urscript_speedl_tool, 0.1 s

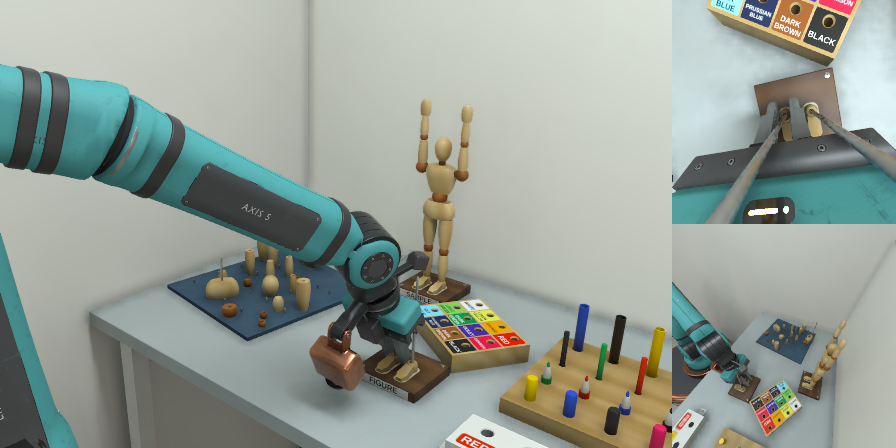R 102 543 911, 28 90 34, 77 0 -64, 17. Camera 577, 1 34 94, 100 -2 0

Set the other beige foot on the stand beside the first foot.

speedl(in_tool([-0.001, -0.005, 0.000, 0.00, 0.00, 0.00]), a=5)
rq_move(193)
